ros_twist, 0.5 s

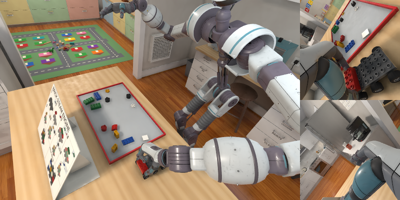R 627 -412 456, 53 81 -25, 82 -57 -9, 119, tips 21 -14 152, 30 130 154, 6 130 155. L 620 422 53, 34 6 -94, -28 96 -4, 37, tips 18 -18 153, 21 -96 154, 9 -56 79. Base. Camera 766 741 783, -29 -68 -67, -95 30 10

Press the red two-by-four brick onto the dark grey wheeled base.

right_twist: {linear: {x: 0.000, y: 0.000, z: 0.000}, angular: {x: 0.00, y: 0.00, z: 0.00}}
right_gripper: {position: 0.119}
right_thumb: {thumb_x: 0.000, thumb_y: 0.000, thumb_z: 0.000}
right_index: {index_x: 0.000, index_y: 0.000, index_z: 0.000}
right_middle: {middle_x: 0.000, middle_y: 0.000, middle_z: 0.000}
left_twist: {linear: {x: -0.001, y: 0.001, z: 0.011}, angular: {x: 0.00, y: 0.00, z: 0.00}}
left_gripper: {position: 0.042}
left_thumb: {thumb_x: -0.004, thumb_y: 0.029, thumb_z: 0.002}
left_index: {index_x: -0.001, index_y: -0.029, index_z: 0.002}
left_middle: {middle_x: 0.000, middle_y: 0.000, middle_z: 0.000}
cmd_vel: {linear: {x: 0.000, y: 0.000}, angular: {z: 0.000}}
